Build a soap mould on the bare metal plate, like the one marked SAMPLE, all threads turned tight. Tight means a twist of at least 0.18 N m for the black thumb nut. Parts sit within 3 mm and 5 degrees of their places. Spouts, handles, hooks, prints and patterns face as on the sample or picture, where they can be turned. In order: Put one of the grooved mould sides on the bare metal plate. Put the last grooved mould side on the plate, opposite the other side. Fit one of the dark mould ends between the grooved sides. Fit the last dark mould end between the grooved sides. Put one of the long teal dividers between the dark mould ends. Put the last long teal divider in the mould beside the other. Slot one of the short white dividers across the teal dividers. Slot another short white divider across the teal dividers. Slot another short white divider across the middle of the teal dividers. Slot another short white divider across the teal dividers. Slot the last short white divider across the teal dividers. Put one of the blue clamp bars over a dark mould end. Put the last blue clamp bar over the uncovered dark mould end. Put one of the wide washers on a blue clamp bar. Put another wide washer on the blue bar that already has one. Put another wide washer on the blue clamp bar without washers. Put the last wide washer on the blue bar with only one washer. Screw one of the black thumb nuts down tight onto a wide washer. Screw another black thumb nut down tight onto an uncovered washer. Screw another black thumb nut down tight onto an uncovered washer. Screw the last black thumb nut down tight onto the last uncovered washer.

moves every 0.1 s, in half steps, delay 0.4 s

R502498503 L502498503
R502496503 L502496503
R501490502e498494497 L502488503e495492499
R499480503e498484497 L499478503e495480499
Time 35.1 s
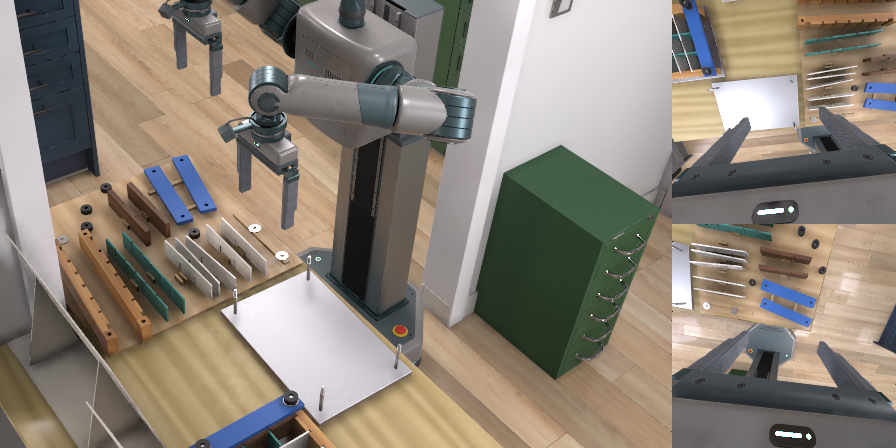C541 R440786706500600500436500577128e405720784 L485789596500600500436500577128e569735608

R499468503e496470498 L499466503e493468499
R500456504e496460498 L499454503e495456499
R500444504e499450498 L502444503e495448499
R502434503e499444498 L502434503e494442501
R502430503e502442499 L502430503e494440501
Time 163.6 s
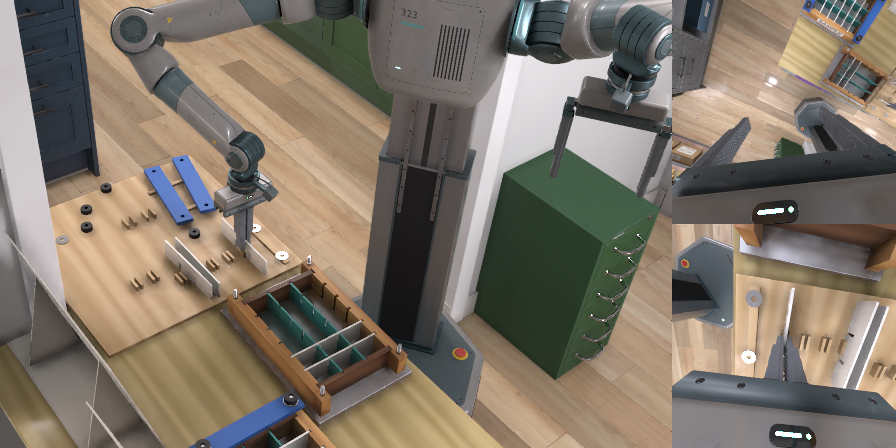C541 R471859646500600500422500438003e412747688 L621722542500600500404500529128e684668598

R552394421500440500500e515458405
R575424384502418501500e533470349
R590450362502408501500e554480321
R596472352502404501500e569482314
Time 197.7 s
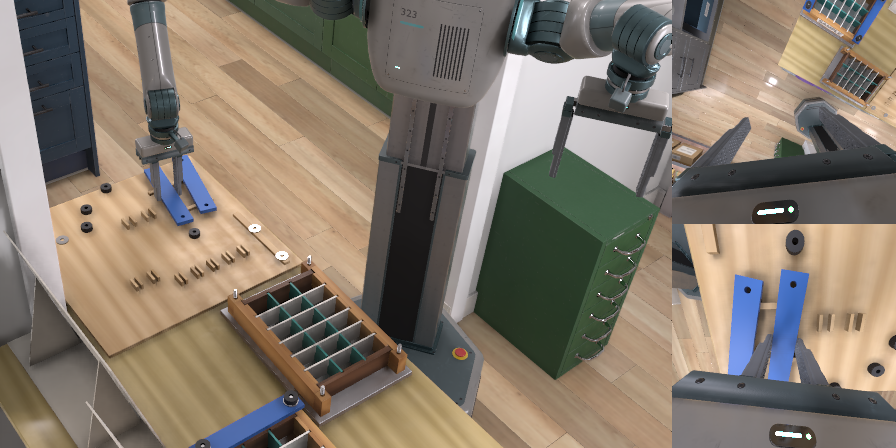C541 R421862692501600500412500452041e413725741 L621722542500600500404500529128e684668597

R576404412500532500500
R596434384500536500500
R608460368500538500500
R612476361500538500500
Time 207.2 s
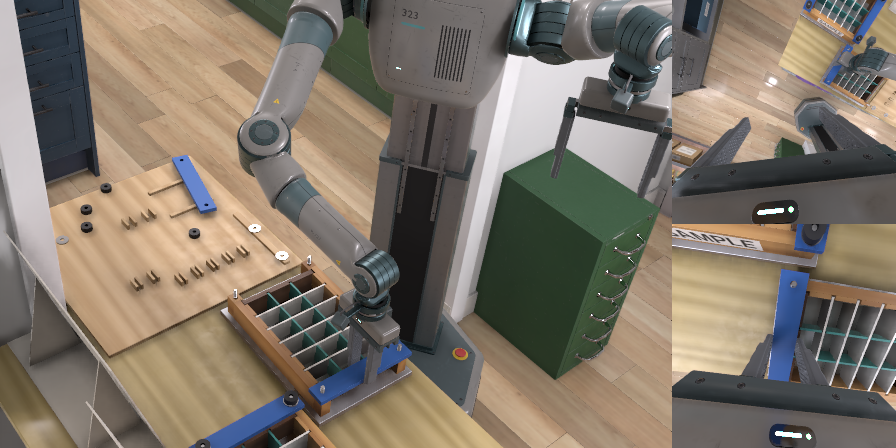C541 R537851547500600500440500580044e483760611 L621722542500600500404500529128e685668598

R477450535501494498500
R452444572501486498500
R423454610500478500500e371474549
R407468636500470500500e356478567
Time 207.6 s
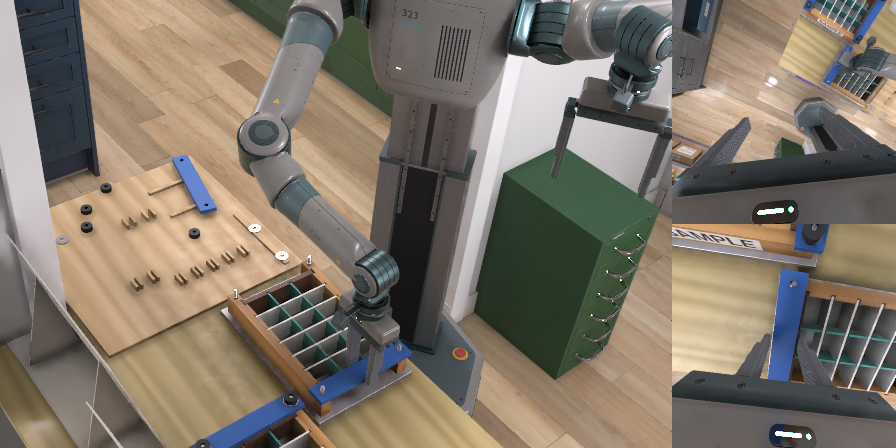C541 R537851548500600500440500580050e483760611 L621722542500600500404500529128e685668598

R396480650500464500500e352480582
R394488658503462499500e357484593
R393490660503460499500e364482602
R395492661503460499500e374480608
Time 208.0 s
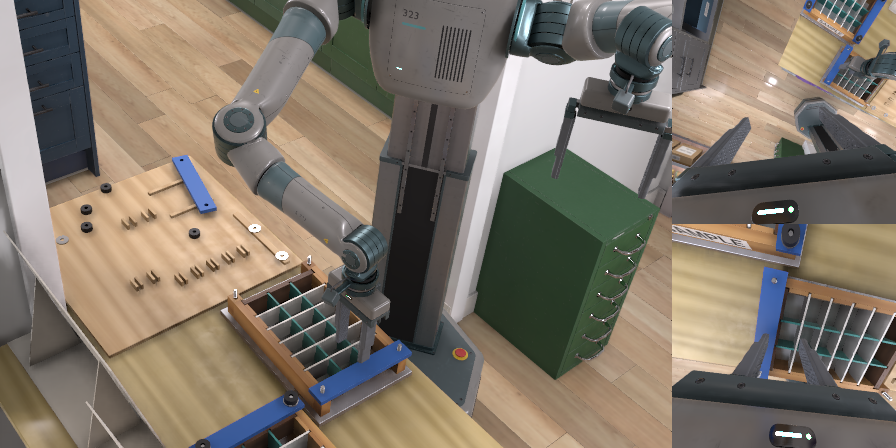C541 R530843558501600500434501575056e471757614 L621722542500600500404500529128e685668598

R394492658502460501500
R393492660502460501500
R393492660502460501500
R393492660503460499500
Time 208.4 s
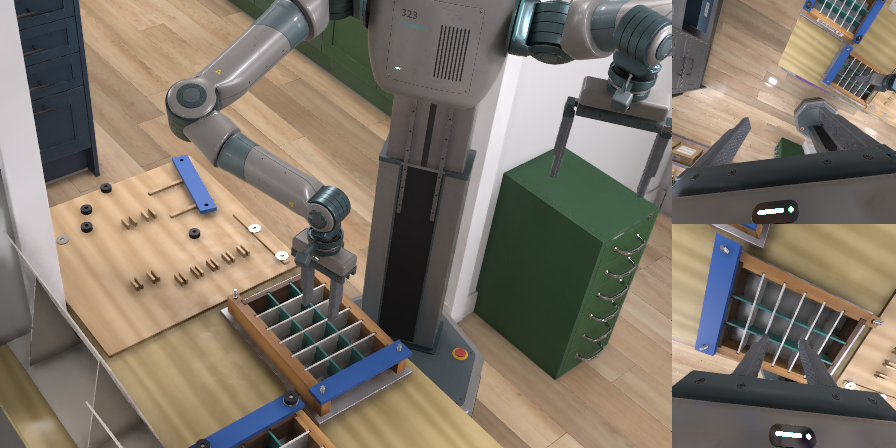C541 R515841579501600499422501562056e448753628 L621722542500600500404500529128e685668598

R394492661503462499500e409462651
R394492658502462501500
R396490657502462501500
R396492657502460501500
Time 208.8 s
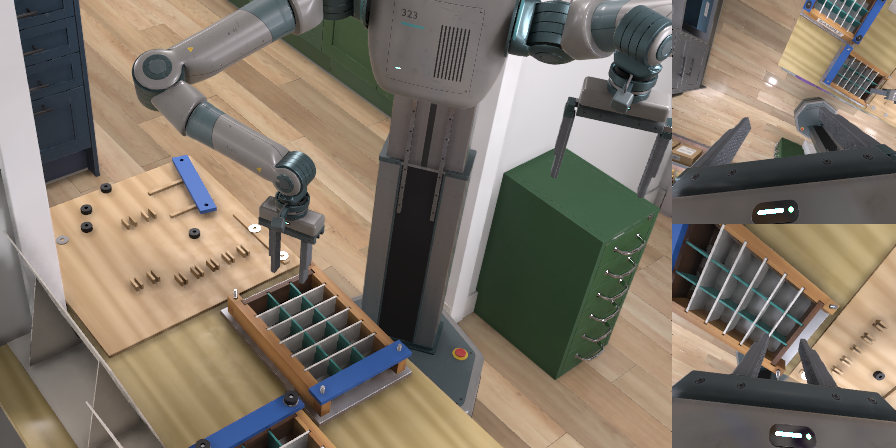C541 R496839606501600499409501541056e429750648 L621722542500600500404500529128e685668598

R398494658502460501500
R398496658502462501500
R398500658500462500500
R401502658500462500500
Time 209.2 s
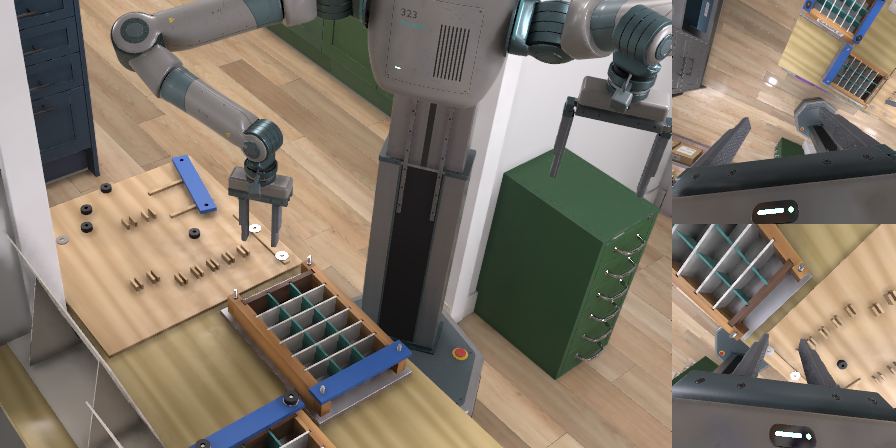C541 R481838628501600500403501524056e414744674 L621722542500600500404500529128e685668598

R403508659500460500500
R404512660501460503500
R409524660501460503500e545434671
R413534660501462503500e547442651
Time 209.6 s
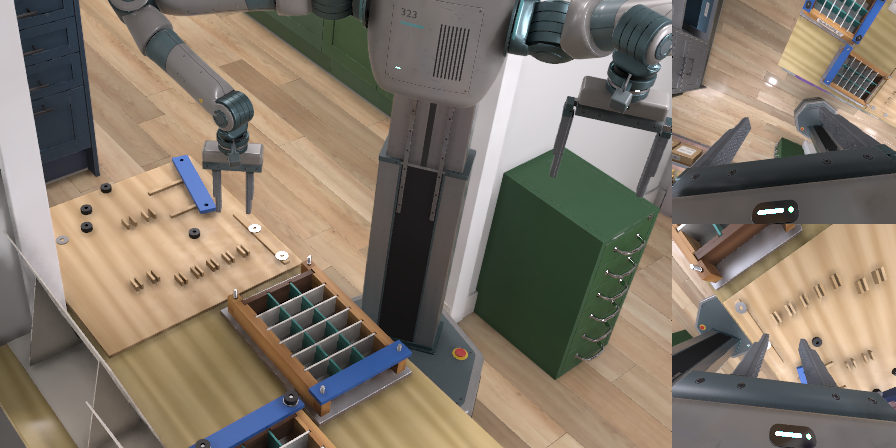C541 R465838652501600500400501502056e408736706 L621722542500600500404500529128e685668598

R419550654499462502500e547448616
R429560644500464500500e536456583
R446566614500470500500
R465564577
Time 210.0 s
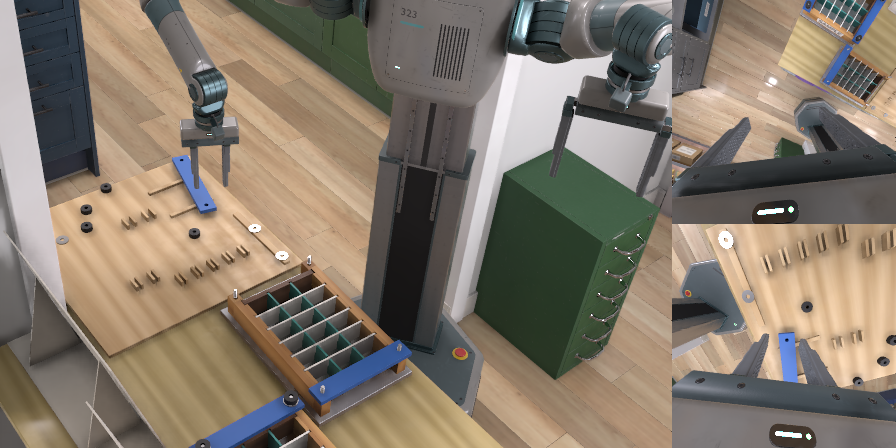C541 R448841681501600500402501478056e412726738 L621722542500600500404500529128e684668598

R482546540501490503500
R493526517
hold
R502502504500500500500
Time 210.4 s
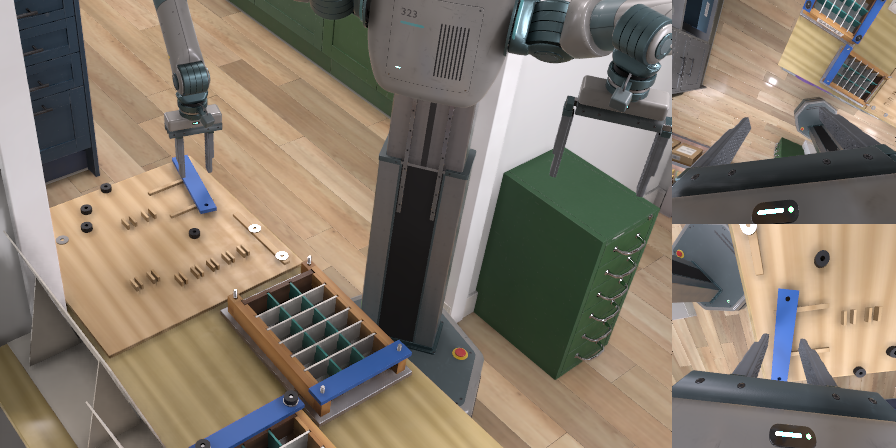C541 R437850702501600500408501460056e418718754 L621722542500600500404500529128e684668597

R502498504
hold
hold
hold
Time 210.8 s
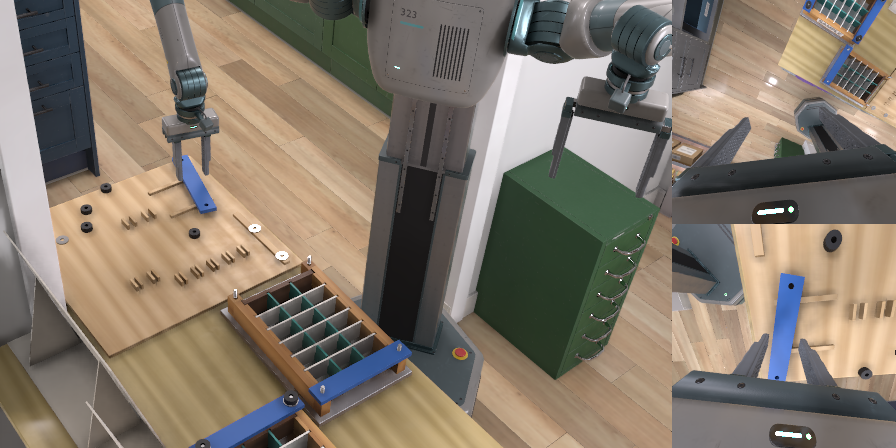C541 R435855705500600500409500458056e417719752 L620722542500600500404500529128e684668597

hold
hold
R504500500
R505500499
hold
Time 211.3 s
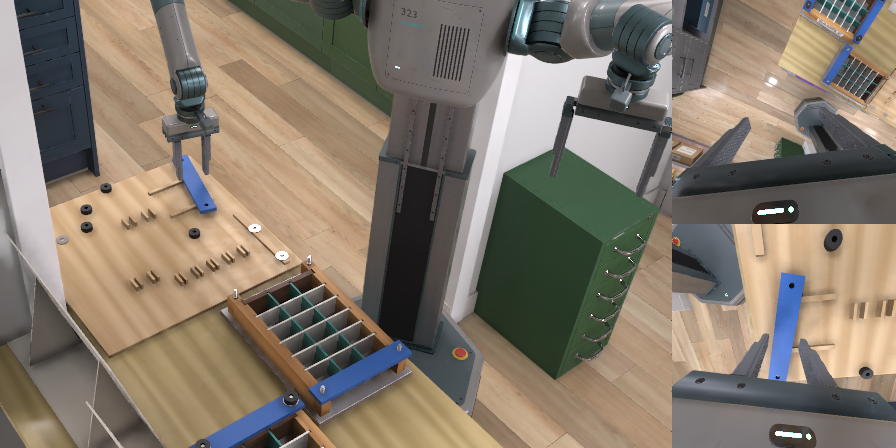C541 R435855705500600500409500458056e417719752 L621722542500600500404500529128e684668597

R503498499
hold
hold
R502512501
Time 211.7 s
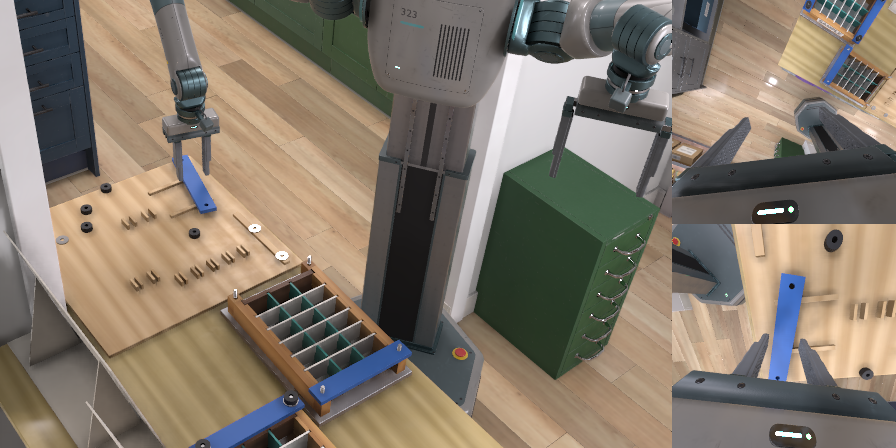C541 R435855705500600500409500458056e417719752 L621722542500600500404500529128e684668597

R502528501e487516467
R502536501e483518458
R502534501e483518461
R502524501e486514471
Re490510481
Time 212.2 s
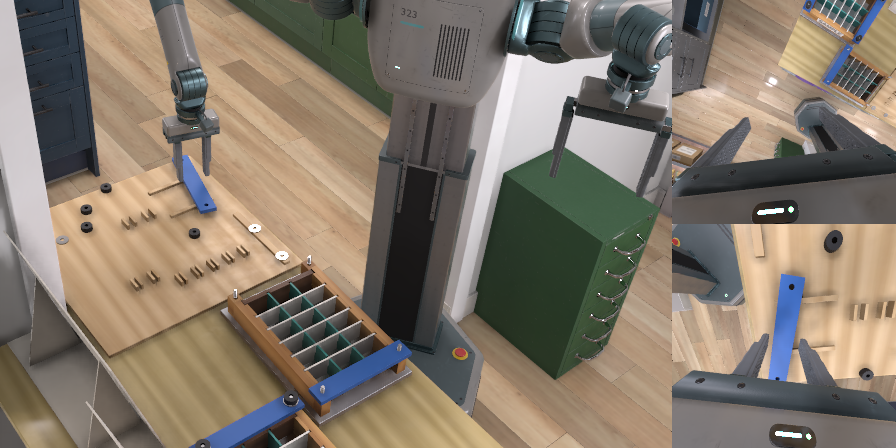C541 R435856705500600500409500458056e417719751 L621722542500600500404500529128e684668597

hold
hold
hold
R502500501500500500460
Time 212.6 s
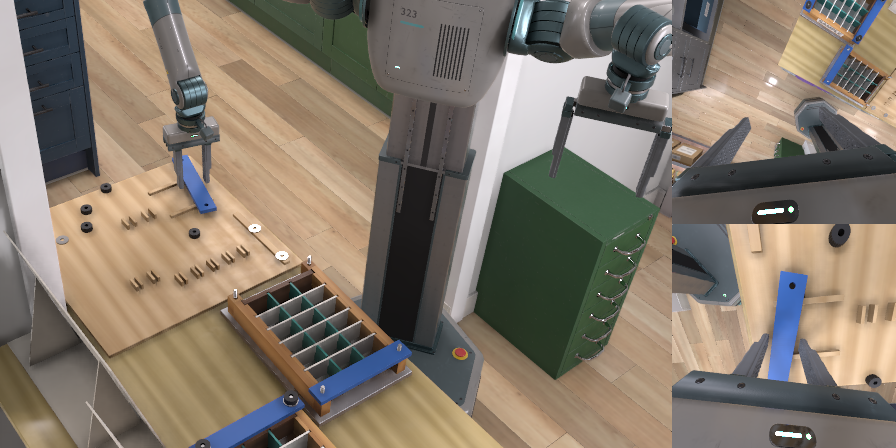C541 R435862705500600500409500458056e414722746 L621722542500600500404500529128e684668597

R502500501500500500460
R501498503500500500460
R501498503500500500490
R501498503500500500490
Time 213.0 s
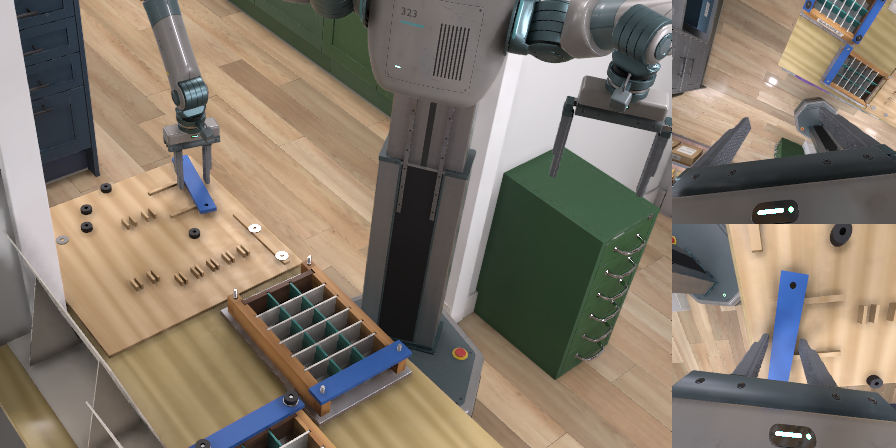C541 R435862705500600500409500458056e414722745 L621722542500600500404500529128e684668597

R502498501500500500490
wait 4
R502482501
R503462499499502502500
R507426492499510502500
R517398478500522500500
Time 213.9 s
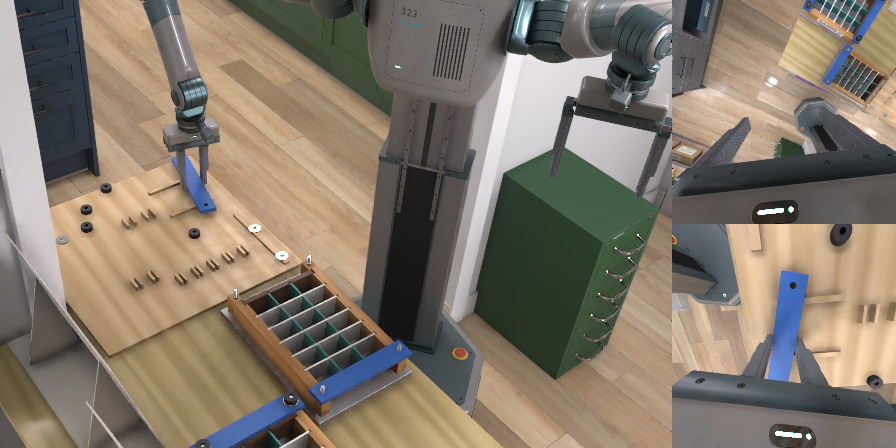C541 R435862705500600500409500458041e414722745 L621722542500600500404500529128e684668597

R533388445500536500500
R555396412500548500500
R573422380500556500500
R581448362500558500500
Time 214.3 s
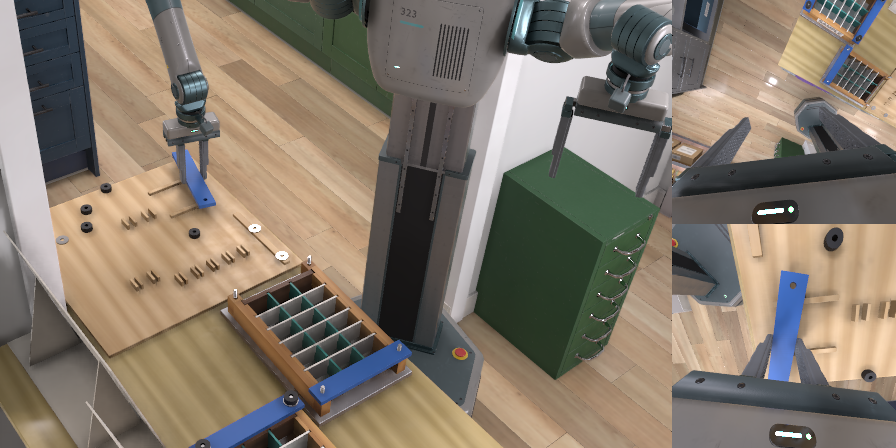C541 R435856704500600500408500461041e415720748 L620722542500600500404500529128e684668597

R586470353500558500500
R588482350498558499500
R590490351498560499500
R590494351498560499500
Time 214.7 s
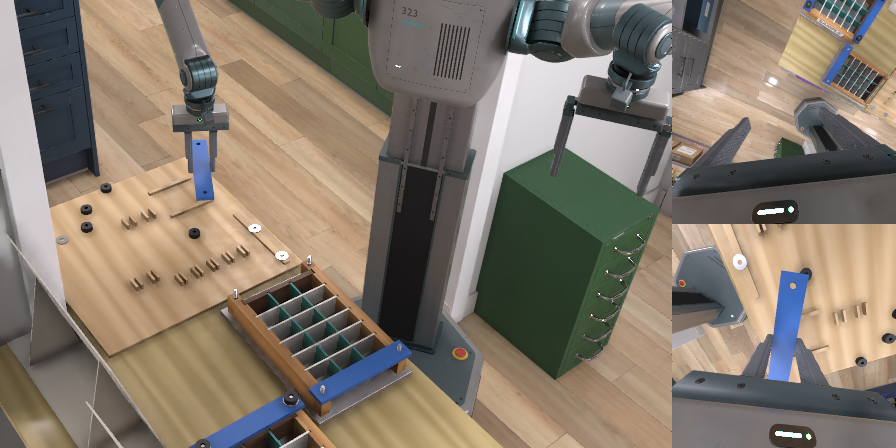C541 R444840690500600500401500486041e417717751 L621721542500600500404500529128e684668597

R591498352500560500500
R591500349498560499500e507568302
R593502348498560499500
R591504349497560501500
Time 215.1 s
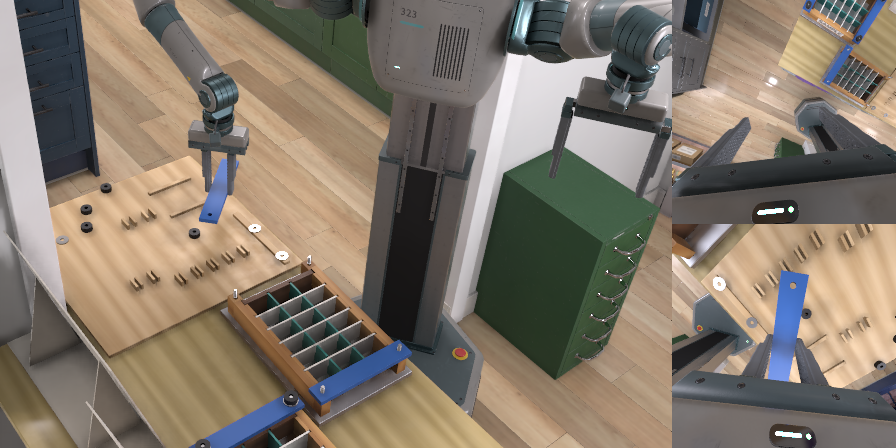C541 R455838669500600500401500514041e409729728 L620722542500600500404500529128e684668597

R591506349497560501500
R590508354498558499500
R582512367500554500500
R571516388502546501500
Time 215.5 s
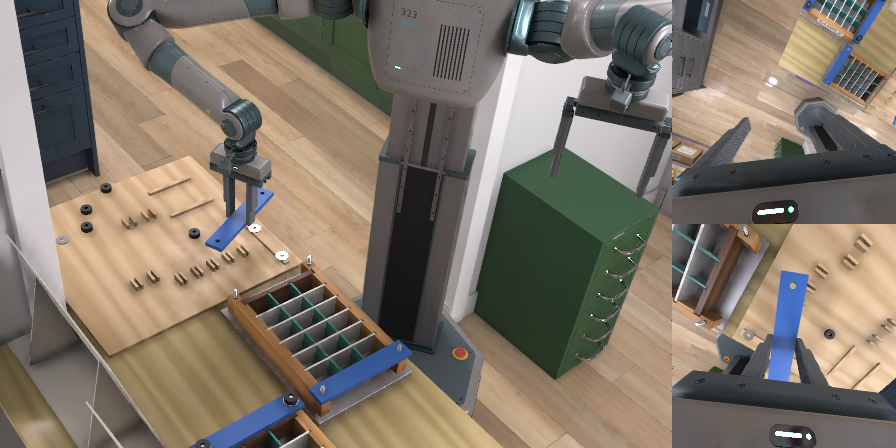C541 R471838642500600500413500549041e409741697 L621722542500600500404500529128e684668598

R550520420500530500500
R531522449497516501500
R516518477
hold
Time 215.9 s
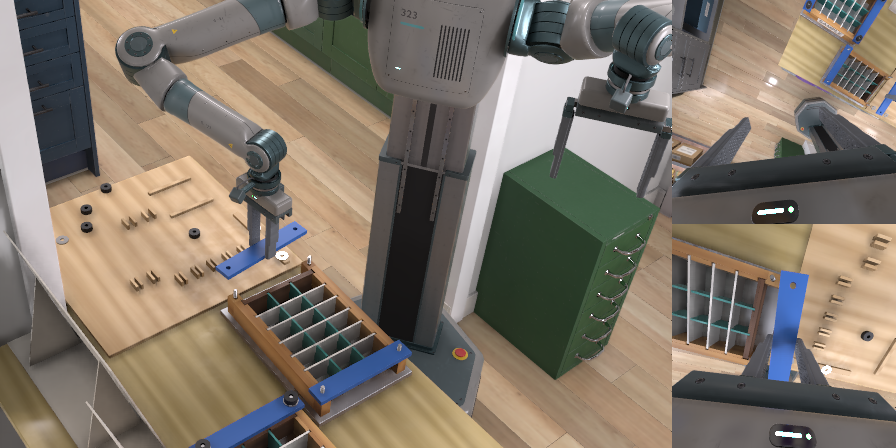C541 R484840619500600501432499573041e417750670 L621722542500600500404500529128e684668598

R501502498498500499500
hold
hold
R501498503
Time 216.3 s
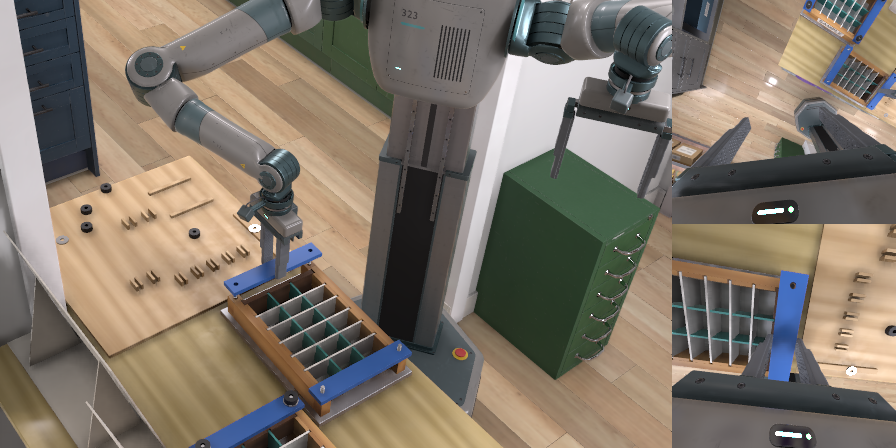C541 R490844610500600500440499580041e423755660 L621722542500600500404500529128e685668598

hold
hold
R499498506e500494496
hold
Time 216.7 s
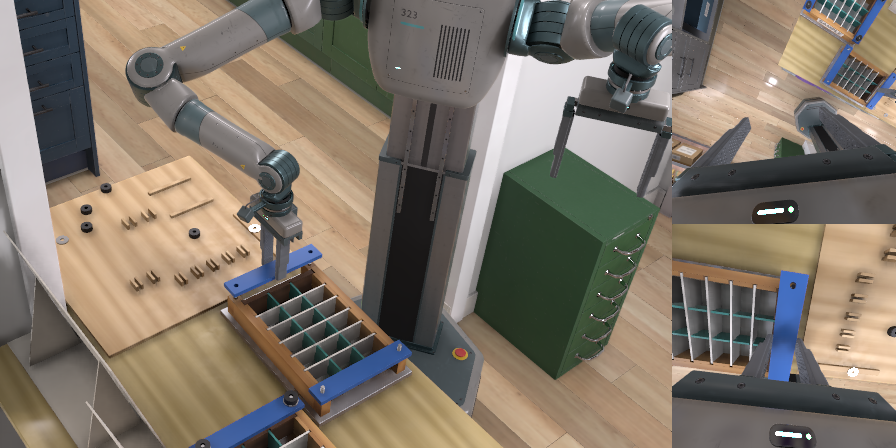C541 R490844610500600500440500580041e424756659 L621722542500600500404500529128e685668598

hold
hold
hold
R499498502502502501500
R499500502
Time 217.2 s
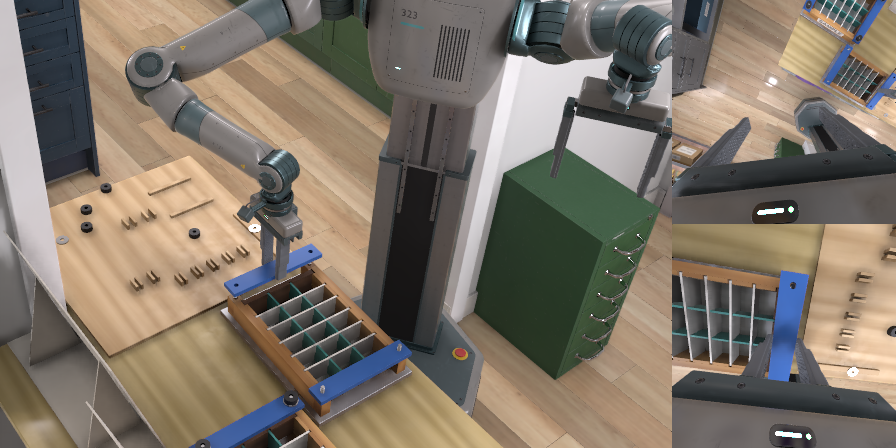C541 R490844611500600500440500580041e423755659 L621722542500600500404500529128e685668598

R499502502
R500504500498500499500
R500504500
R499506502
R499506502
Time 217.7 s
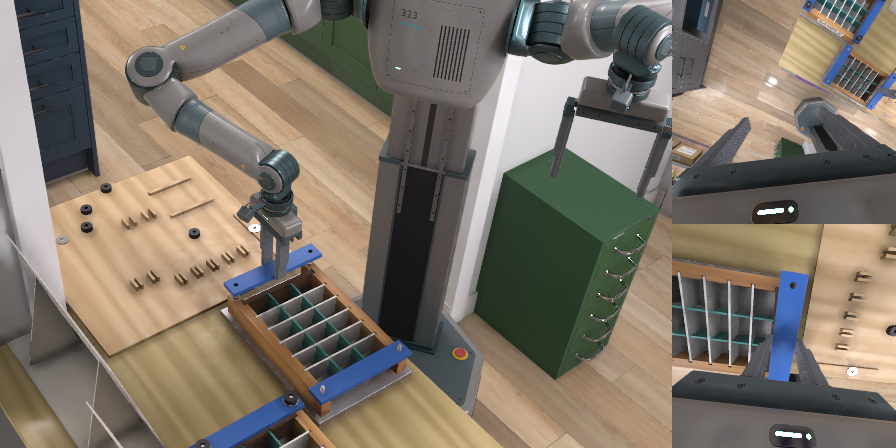C541 R490844611500600501440499580041e424755659 L621722542500600500404500529128e685668598

R501506503
hold
hold
hold
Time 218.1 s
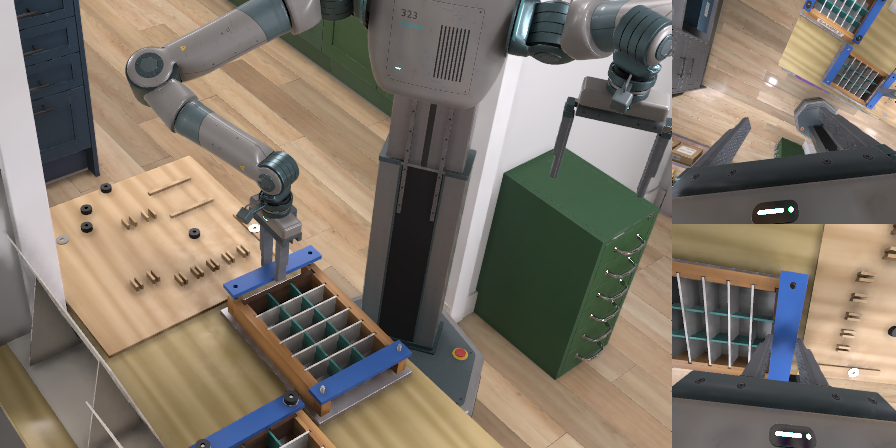C541 R490845610500600500440500580041e424756659 L621722542500600500404500529128e685668598

hold
R501492503
R501488503
R499484502
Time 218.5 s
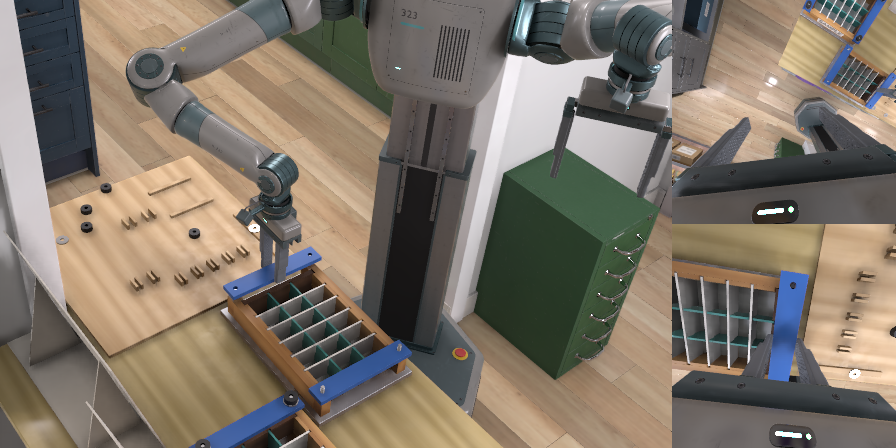C541 R490846610500600500440500580041e424756659 L621722542500600500404500529128e685668598

R499484502
hold
hold
hold
R501496503
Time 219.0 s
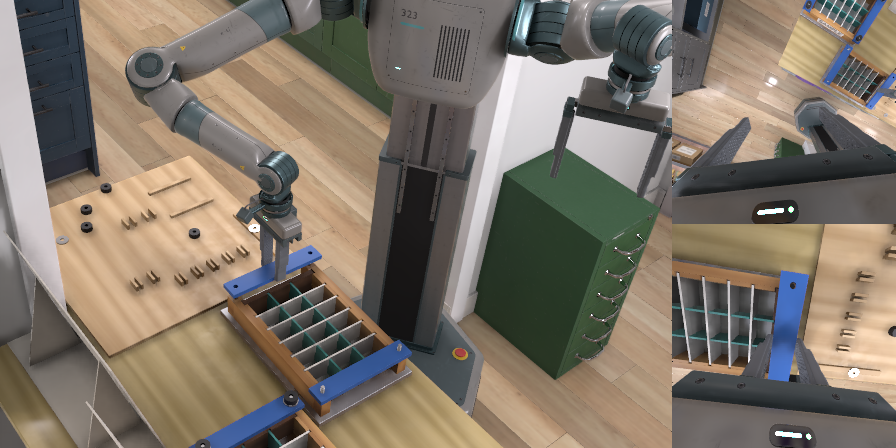C541 R490845610500600500440500580041e424756660 L621722542500600500404500529128e685668598

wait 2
R499498502502500501500
R499500502
R501504503
R501506503498500499500
R501508503
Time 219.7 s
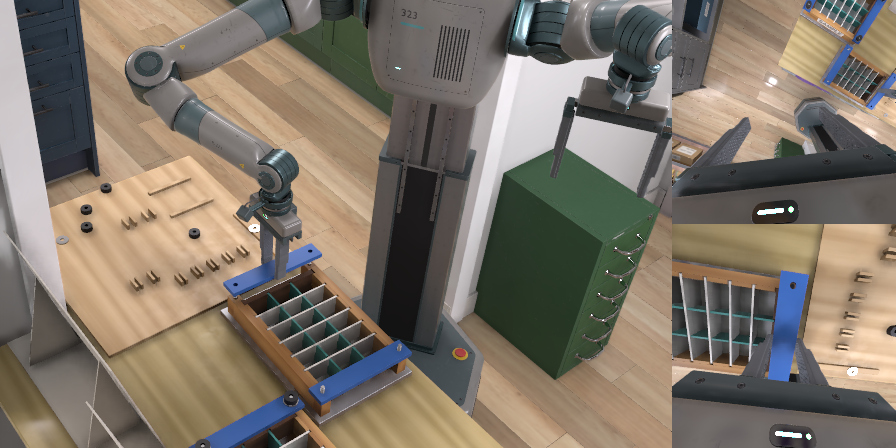C541 R490844611500600500440500580041e423755660 L621722542500600500404500529128e685668598

R501506503
R501506503
R501506503
hold
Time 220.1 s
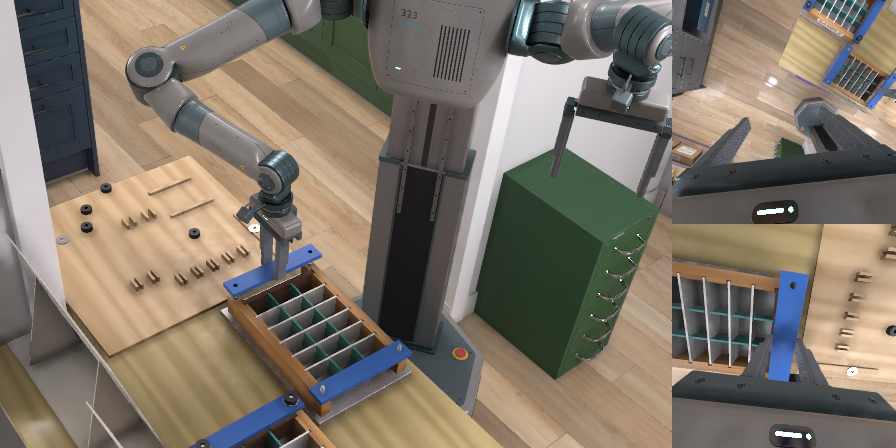C541 R490844610500600501440499580041e424755659 L621722542500600500404500529128e685668598

hold
hold
hold
R501506503
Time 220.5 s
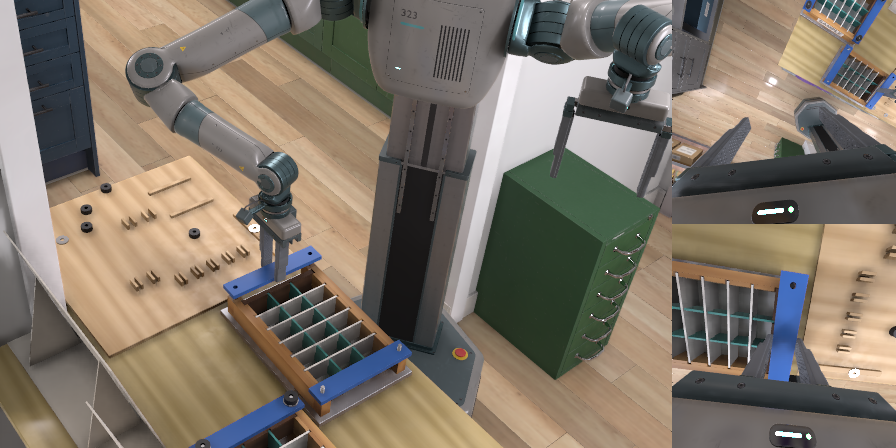C541 R490846611500600500440500580041e424756660 L621722542500600500404500529128e685668598

R501516503
R499522502
R500522500
R500518500
R502512501
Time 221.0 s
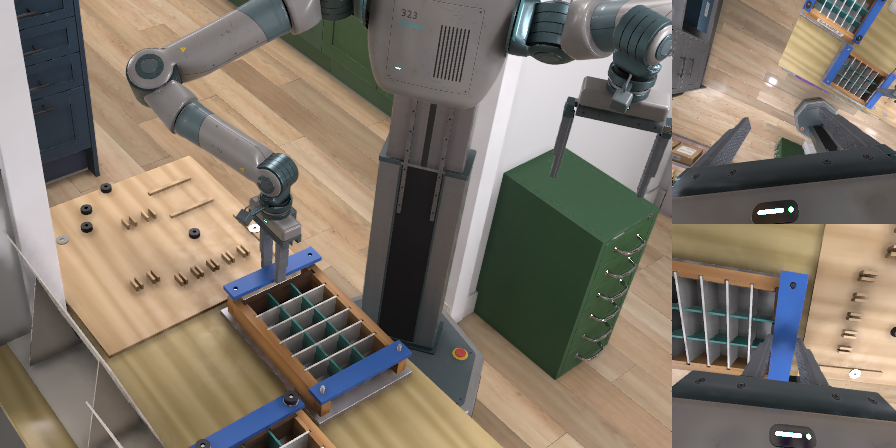C541 R490847611501600500440500580041e424756660 L621722542500600500404500529128e685668598

R501508503
R501502503
hold
hold
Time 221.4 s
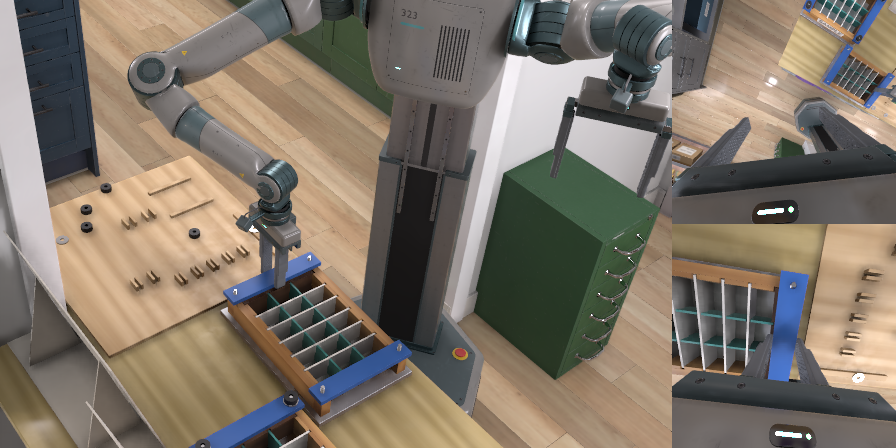C541 R490850610500600500440500580041e424758660 L621722542500600500404500529128e685668598

R501500503500500500510
R501500503500500500509
hold
hold
R499488502
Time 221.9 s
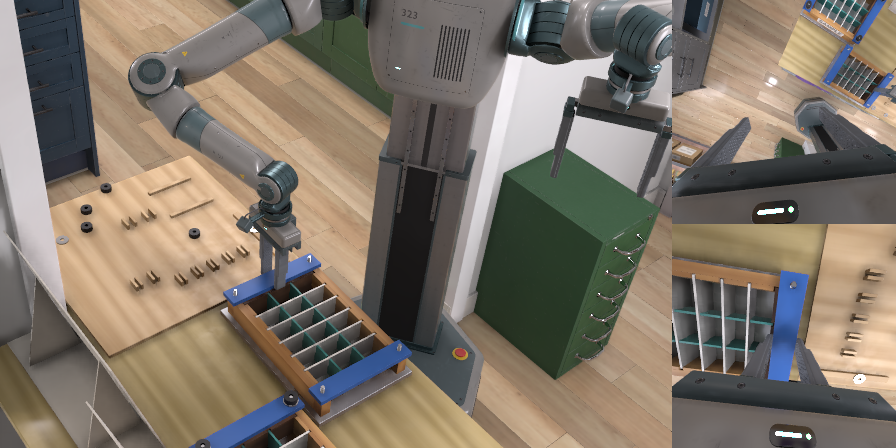C541 R490851610500600500440500580041e425759660 L621722542500600500404500529128e685668598

R498470503
R473452510500500500493e479464516
R432442523e459444548
R387446537
R352458549500498500500
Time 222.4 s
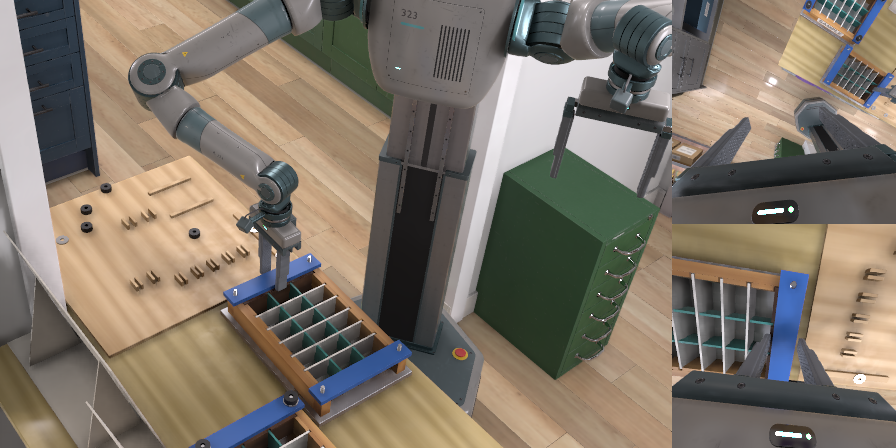C541 R490851610500600500440500580050e425759660 L621722542500600500404500529128e685668598

R333470555
R324480559
R319486558500498500500
R319490558e472448622
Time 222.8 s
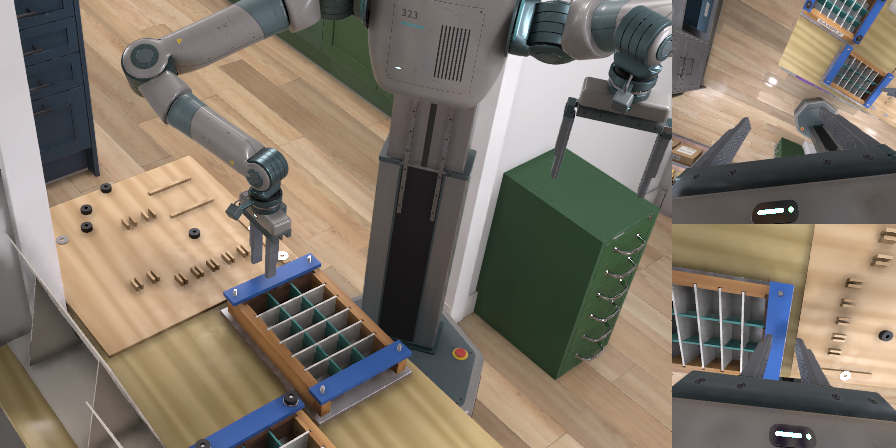C541 R484844612500600500440500580043e419752666 L621722542500600500404500529128e685668598

R320494556e481452606
R322498557502498501500
R322504557
R321508559501496503500
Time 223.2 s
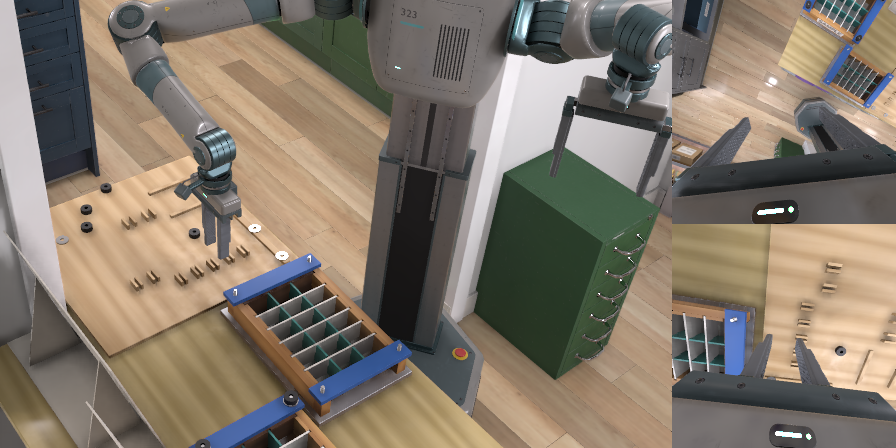C541 R455840621501600500439501579043e410743689 L621722542500600500404500529128e685668598

R322514557
R322520557
R322526557499498502500
R325530557
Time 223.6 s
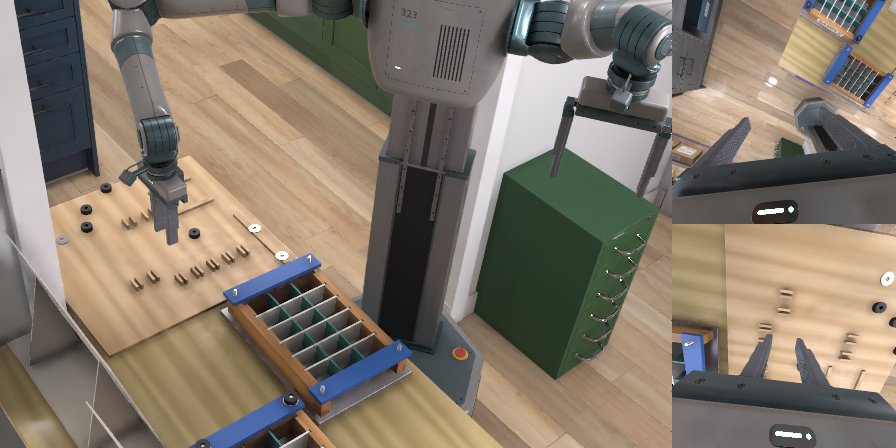C541 R426839630501600500438500579043e408736705 L621722542500600500404500529128e685668598

R328538556499498502500e502514485
R339550553e500526459
R367560544e504536449
R410562529
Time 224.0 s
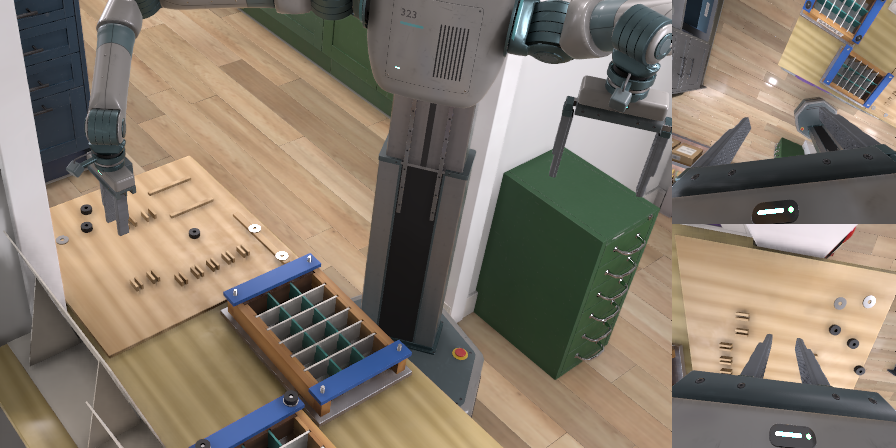C541 R398843639501600500437500578043e408734713 L621722542500600500404500529128e684668598

R452552516500498504500
R483534506
hold
hold
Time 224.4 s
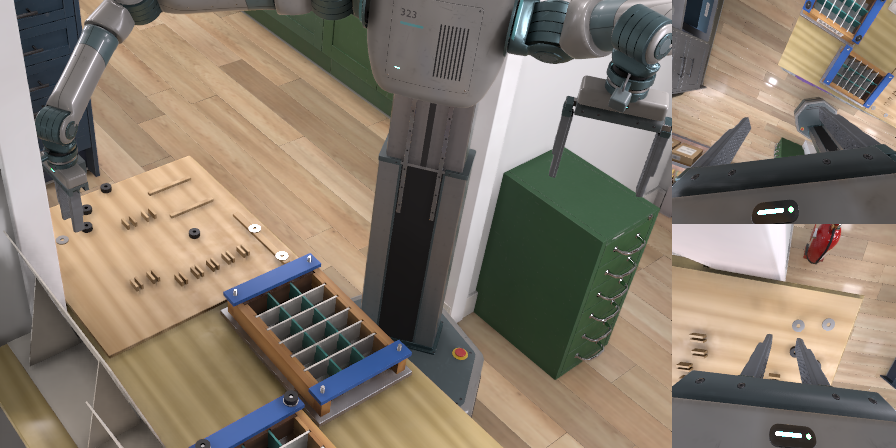C541 R374849646502600500437501578043e408737709 L621722542500600500404500529128e684668598

hold
hold
hold
hold
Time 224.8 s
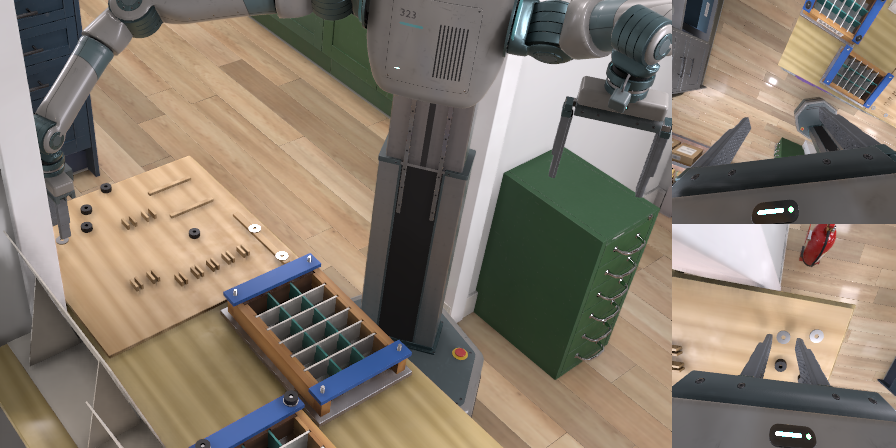C541 R365857649500600500436500577043e409742705 L621722542500600500404500529128e685668598

R503496499
hold
R505496499
R504496500
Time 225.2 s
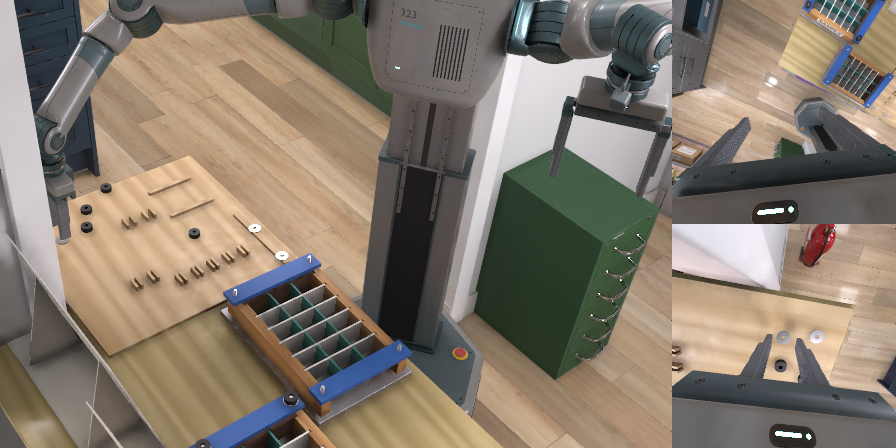C541 R365857649500600500436500577043e409742705 L621722542500600500404500529128e684668598

hold
R502496501
hold
R502498501
R502508501
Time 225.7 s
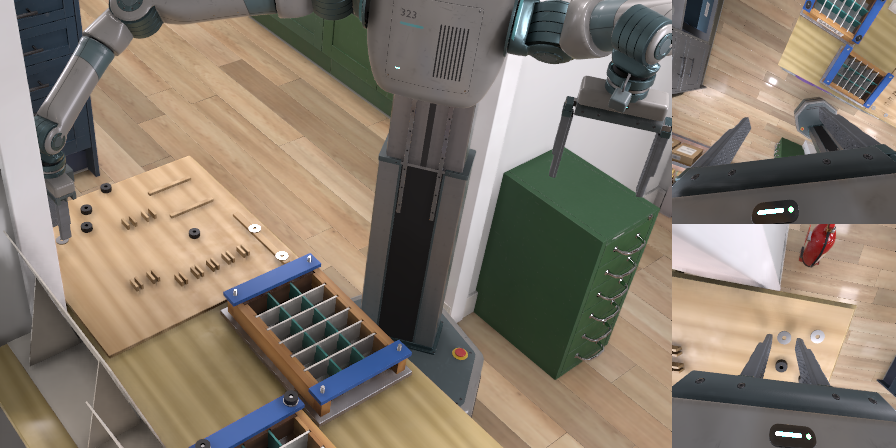C541 R365857649500600500436500577043e409742705 L621722542500600500404500529128e684668598

R503518502
R503528502
R503532502
R503530502
R502524501500500500500
hold
R502506501
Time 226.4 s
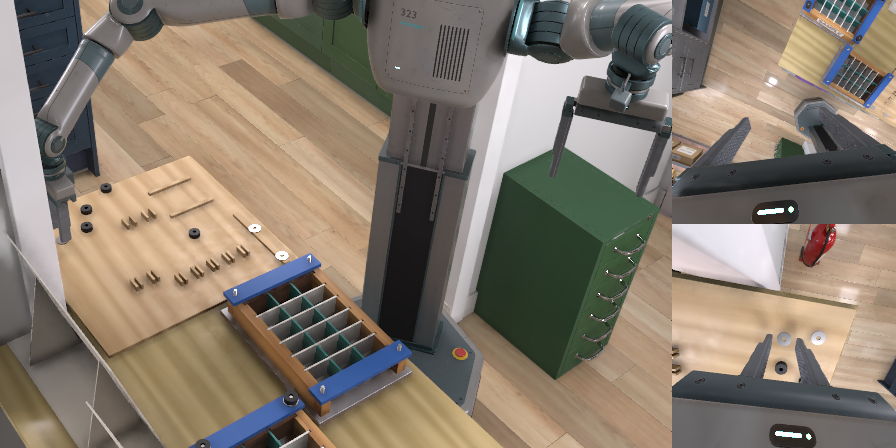C541 R365860649500600500436500577043e409743704 L621722542500600500404500529128e684668598

hold
hold
hold
R503500502500500500460
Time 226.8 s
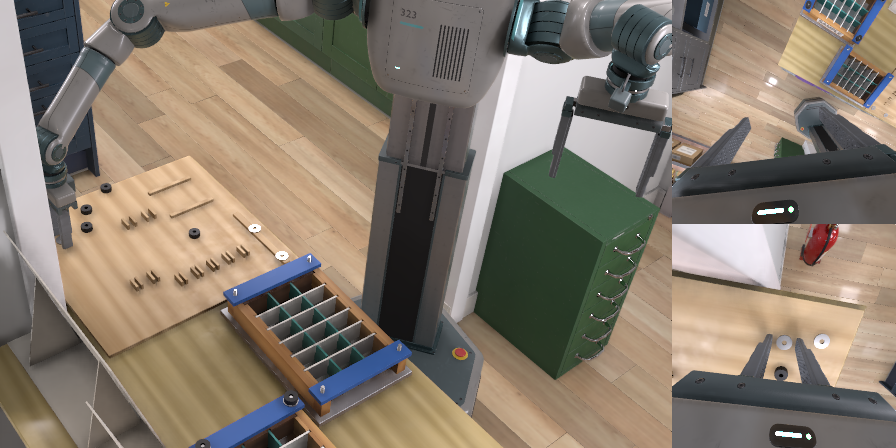C541 R365865649500600500436500577043e410746701 L621722542500600500404500529128e684668598

R503500502500500500460
R503500502500500500468
hold
hold
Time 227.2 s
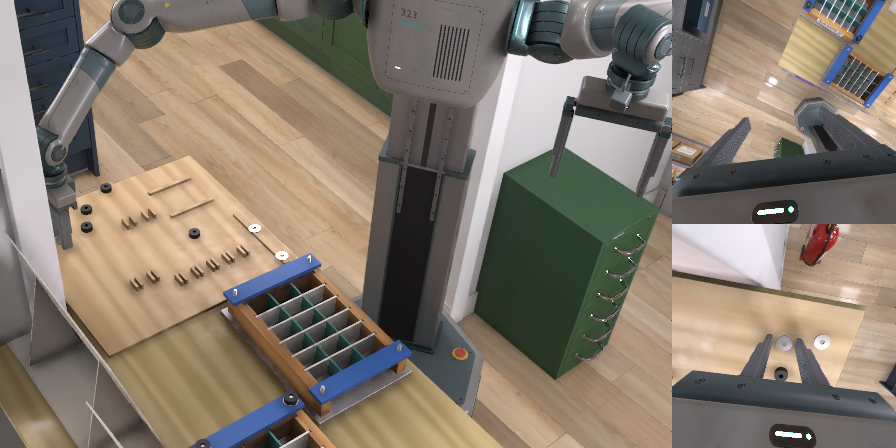C541 R365865649500600500436500577043e410747701 L621722542500600500404500529128e684668598

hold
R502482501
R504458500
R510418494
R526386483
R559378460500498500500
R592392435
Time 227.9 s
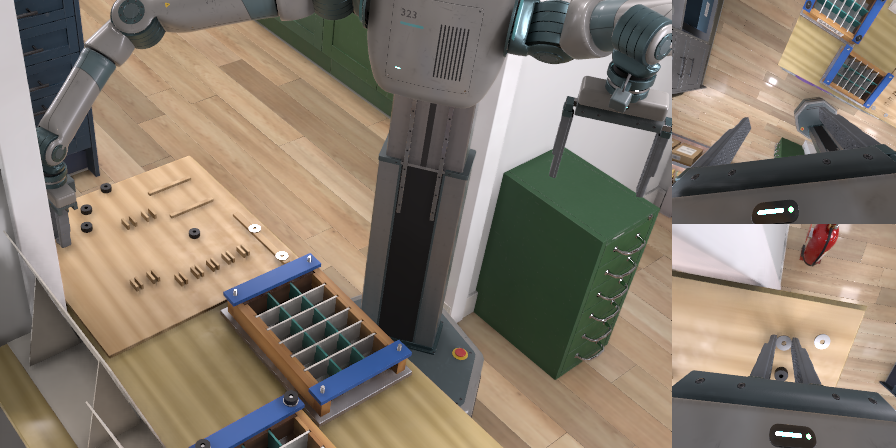C541 R365865649500600500436500577027e410746701 L621722542500600500404500529128e684668598

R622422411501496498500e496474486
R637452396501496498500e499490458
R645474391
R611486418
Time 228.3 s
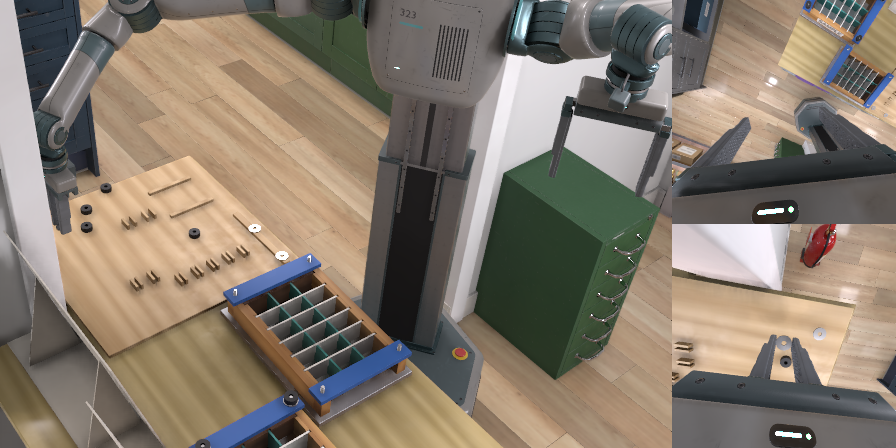C541 R368850646500600500436500577028e408738708 L620722542500600500404500529128e685668598

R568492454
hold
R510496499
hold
